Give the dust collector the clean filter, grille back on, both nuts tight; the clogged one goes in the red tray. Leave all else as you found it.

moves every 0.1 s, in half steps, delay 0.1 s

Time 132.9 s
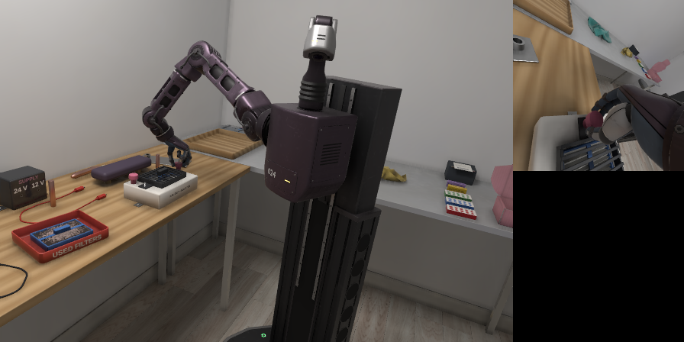C520 R440619565500600501599500513023t512522604i520557606m505556605r492534548l482534543e458524551

R498500499499618502500
R498500499500616500500
R500500500500614500500
R501500498500616500500t502517495i499489497r500501499
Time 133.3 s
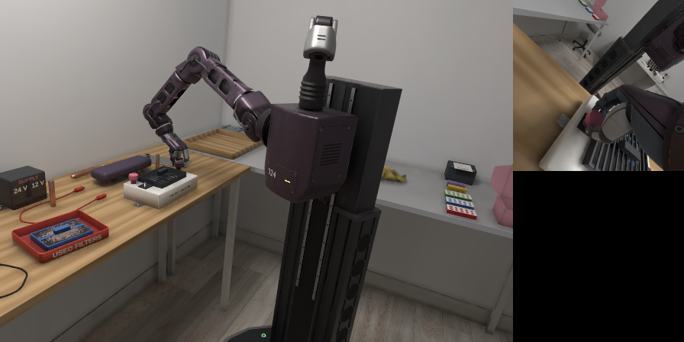C520 R440619565500600500576500435023t513522604i520557605m505556605r491535547l482535543e461528557

R501500498500618500500
R501500498500616500500
R499500497500616500500
R499500497500616500500
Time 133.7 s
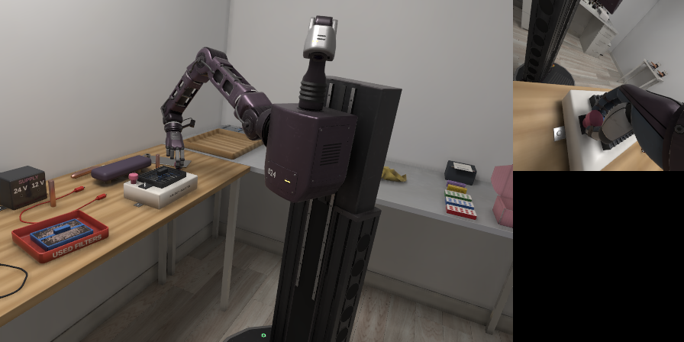C520 R440619565500600500513500401022t513522604i520557605m505556605r492536547l482535543e468525561

R499500497500616500500
R499500497502616501500
R499500497502606501500t500511497i499494498m500495498
R499500497500586500500t500502500i500499500m500499500
